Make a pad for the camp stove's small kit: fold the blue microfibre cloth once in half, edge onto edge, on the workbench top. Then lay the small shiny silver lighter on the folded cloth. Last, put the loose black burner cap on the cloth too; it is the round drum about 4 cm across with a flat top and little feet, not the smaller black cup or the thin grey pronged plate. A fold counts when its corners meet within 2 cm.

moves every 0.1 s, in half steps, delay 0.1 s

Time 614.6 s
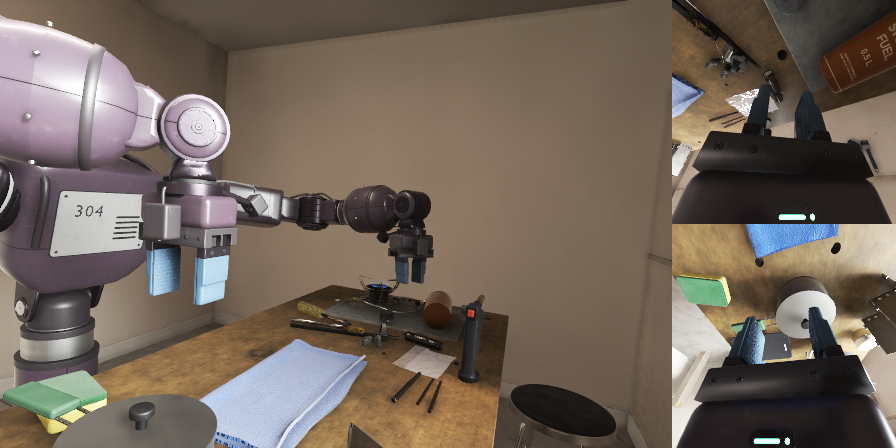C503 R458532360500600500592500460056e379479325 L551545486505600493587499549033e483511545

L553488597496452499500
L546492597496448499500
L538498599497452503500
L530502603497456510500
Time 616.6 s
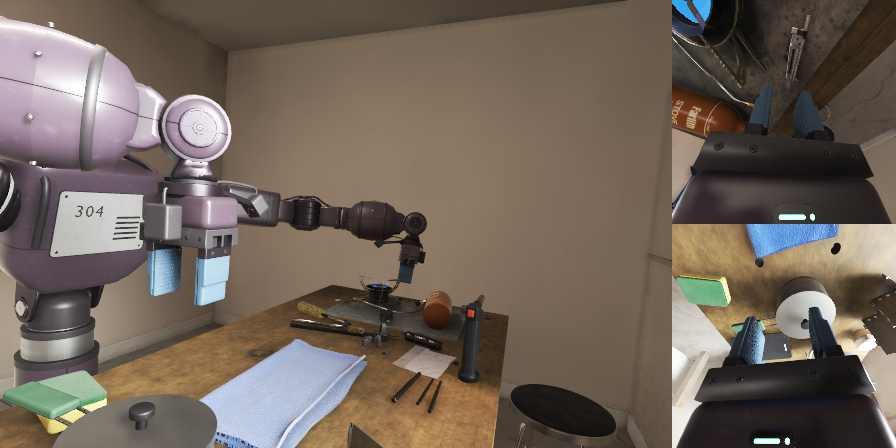C503 R458532360500600500592500460056e379479325 L557560550488598487511514598029e475514561

L488524522486494490500
L490518514488494491500
L492512508492496492500
R500500500 L494508507493498494500
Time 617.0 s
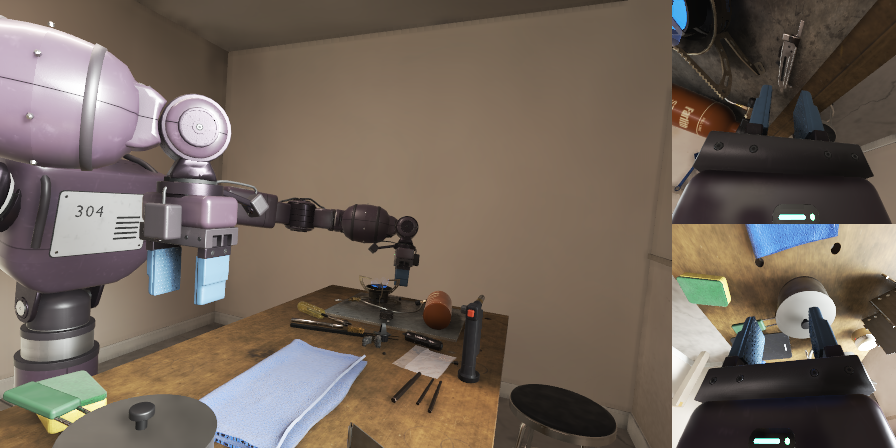C503 R458532360500600500592500460056e379479325 L555564553496598478508522597029e470516569

hold
hold
hold
L502526492
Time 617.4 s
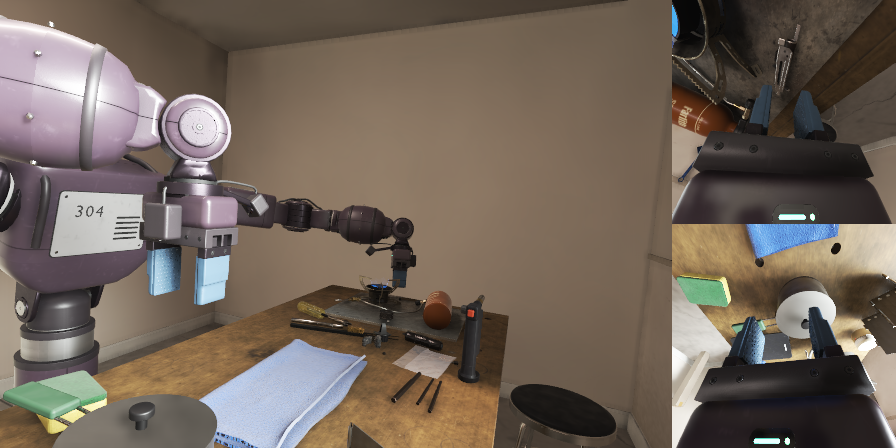C503 R458532360500600500592500460056e379479325 L554564554498597476508524597029e469516571

L501550488499500502470
L500554485
L501538490
L499518496
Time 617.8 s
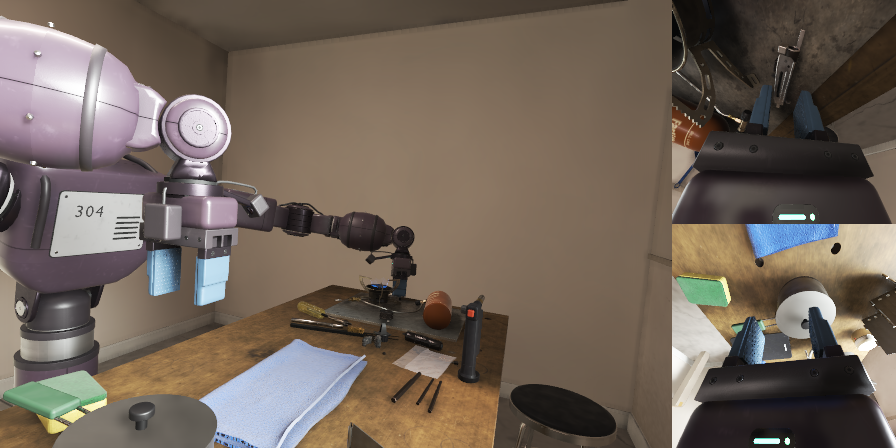C503 R459532360500600500592500460056e379479325 L555573552497597476508524597029e470521568

hold
hold
hold
hold
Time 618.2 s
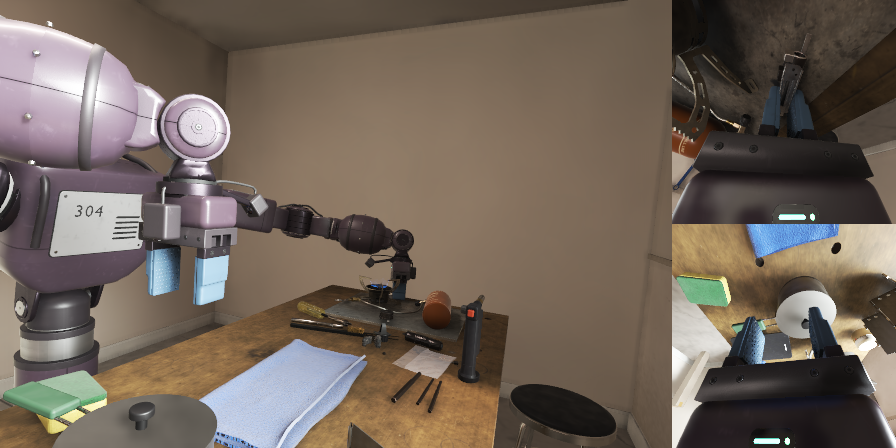C503 R458532360500600500592500460056e379479325 L555574552498597476508524597012e470521568

hold
hold
hold
L502478501
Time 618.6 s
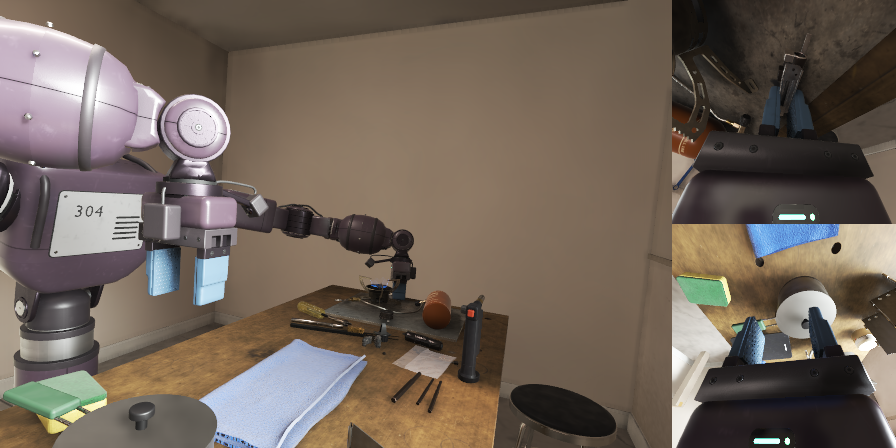C503 R458532360500600500592500460056e379479325 L555574552498597476508524597012e470521568

L503448505
L504412507
L503396505
L510398484501502496500e507450498
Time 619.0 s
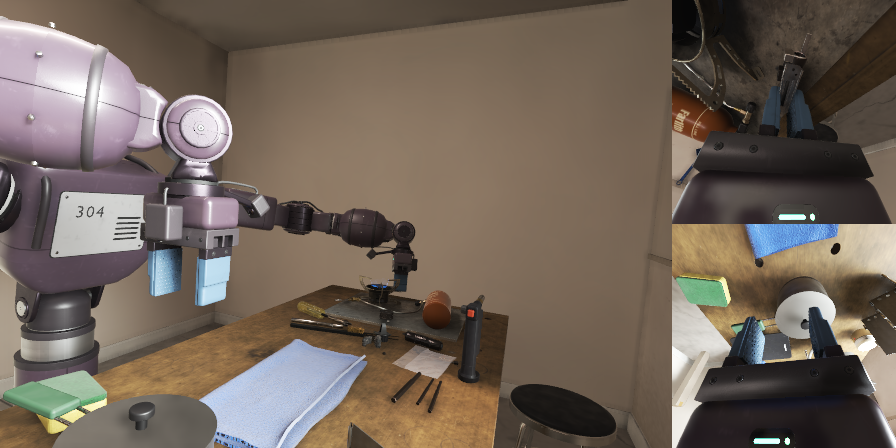C503 R458531360500600500592500460056e379479325 L555558553498597476508524597012e470514570

L520412456502502492500
L526436424503500488500
L530458404502500484500
L528474396503500482500
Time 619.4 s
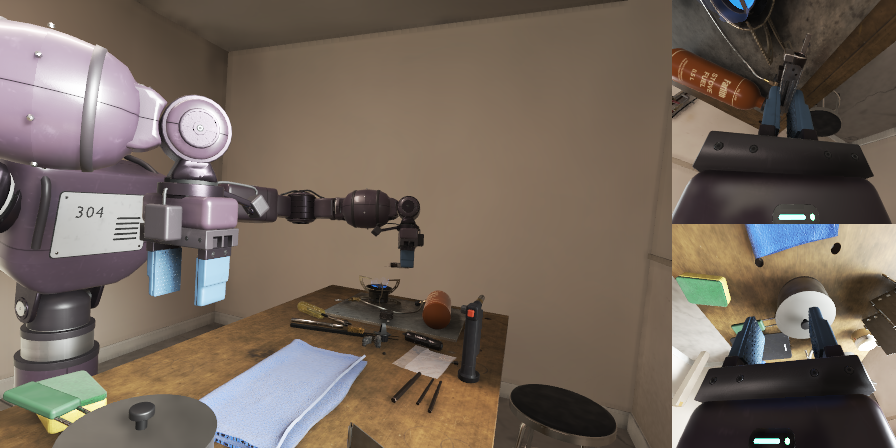C503 R458532360500600500592500460056e379479325 L559545542504597477510522597012e473509565

L525480393502500484500
L511486389504498486500
L496490389504498486500
L481496393505500491500
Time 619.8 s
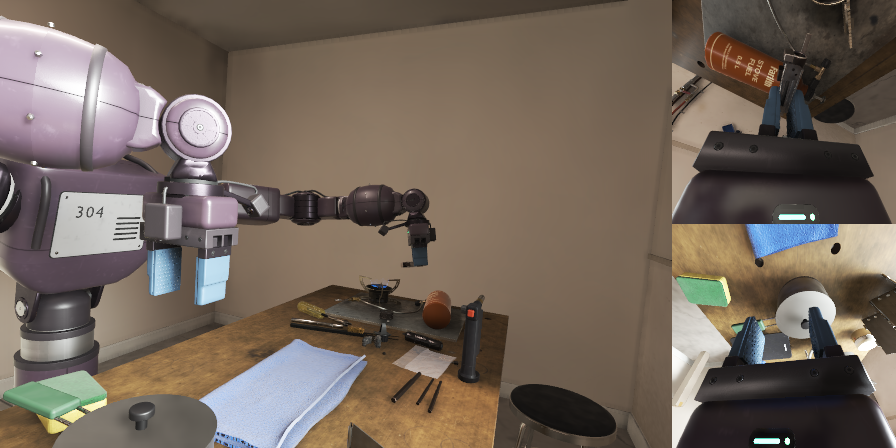C503 R458532360500600500592500460056e379479325 L563541519515597480511518598012e477510559

L468502396505500497500e511502476
L455508399505500503500e511502476
L445510403505500505500e511506476
L440514407505500505500e509512475
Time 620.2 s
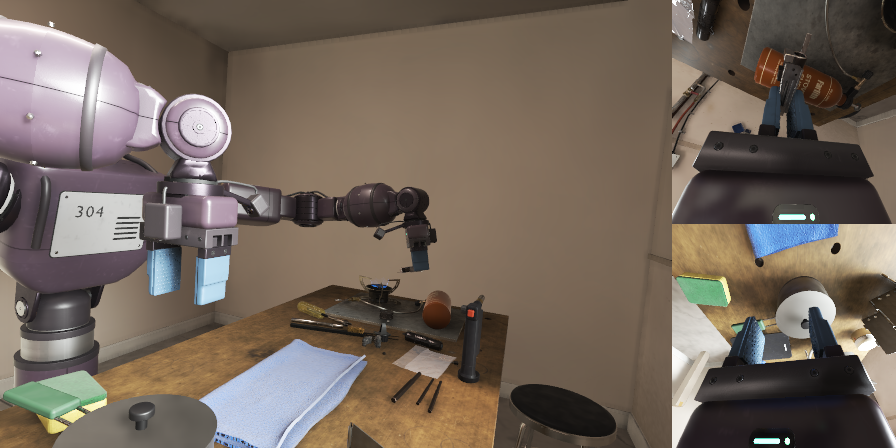C503 R458532360500600500592500460056e379479325 L556542498516597484511515598012e479511554

L437514409503500505500e509512473
L435516410503500505500e513512468
L435516410505500505500
L437516409505500505500
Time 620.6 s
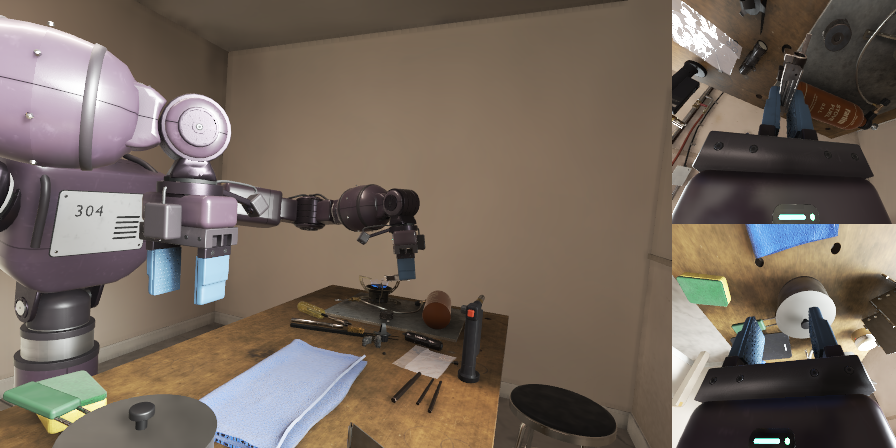C503 R458532360500600500592500460056e379479325 L542545476513598487511511599012e482514547

L436516408503500505500
L435514410503500505500
L435514410503500505500
L435516410505500505500
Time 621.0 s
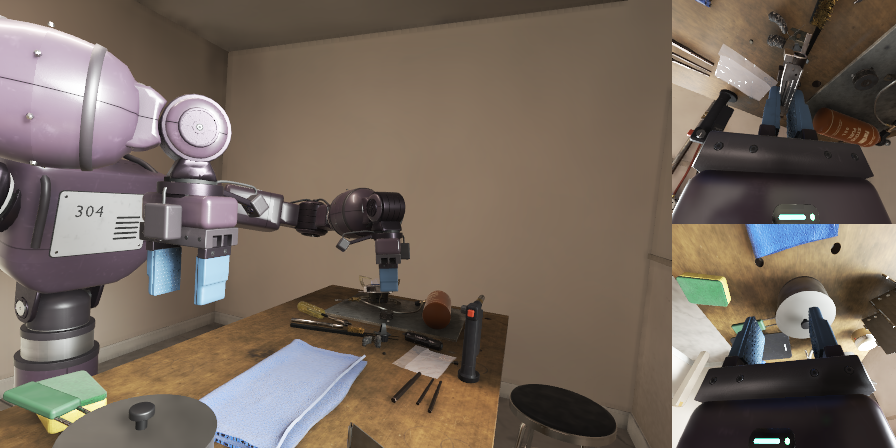C503 R458531360500600500592500460056e379479325 L530548459510599490510509599012e484517537

L435516410505500503500e512510433
L437514411505500503500e508508430
L435514410503500505500e506510425
L435516410503500505500
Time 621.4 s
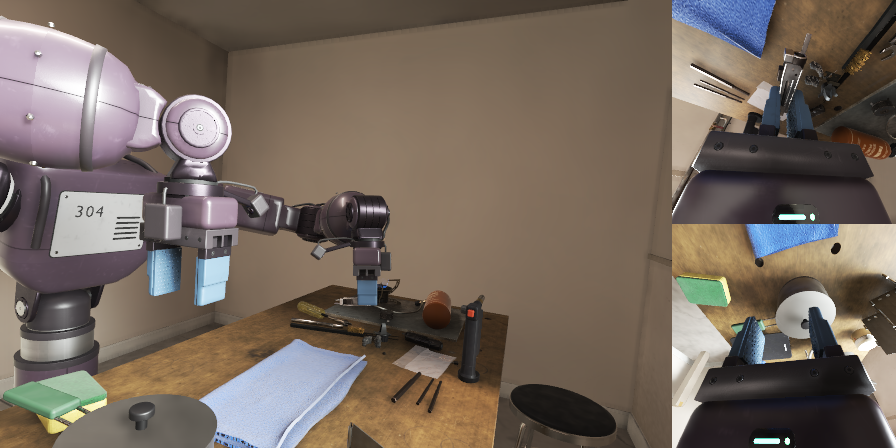C503 R458532360500600500592500460056e379479325 L517552440507600493510506599012e486520522

L437516409503500505500
L437514409503500505500
L435514410505500503500
L435516410505500503500
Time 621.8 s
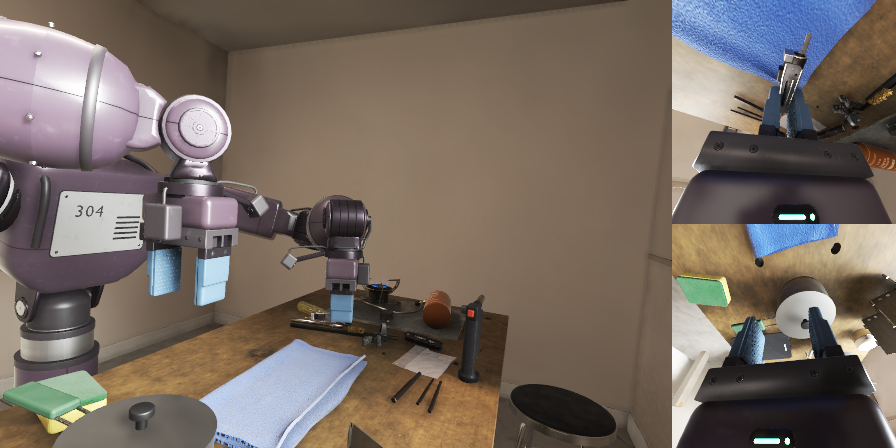C503 R458532360500600500592500460056e379479325 L504555421503600496509504599012e485523504

L437518411505500505500
L443532419e480510420
L450546431501500502500
L470558459
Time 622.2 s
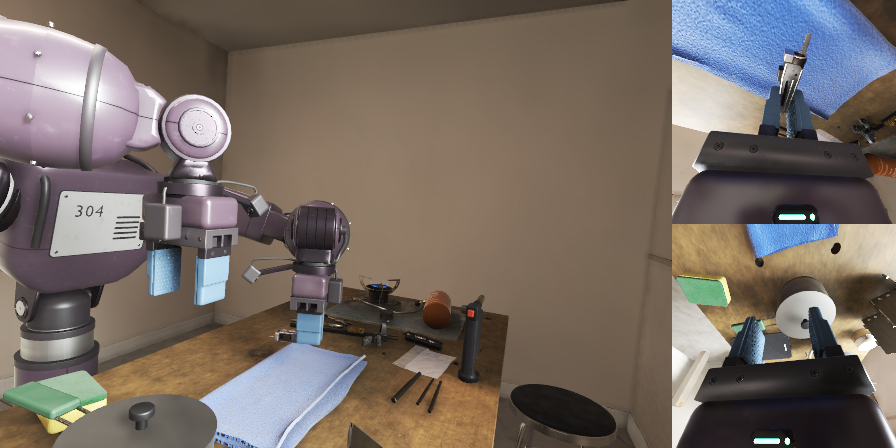C503 R458532360500600500592500460056e379479325 L491561403500600499509501600012e481525487

L488560484
L500554500
L500538500500500500516
L500518500
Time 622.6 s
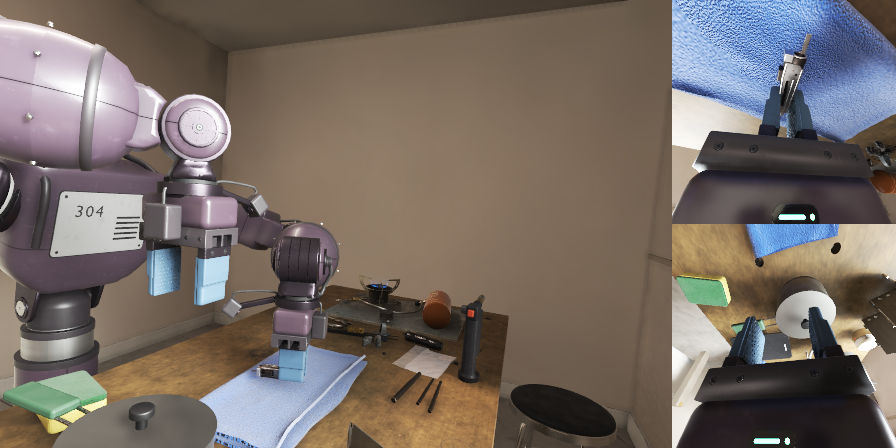C503 R458532360500600500592500460056e379479325 L489572399500600499509501600012e479531485

L500506500
hold
hold
hold
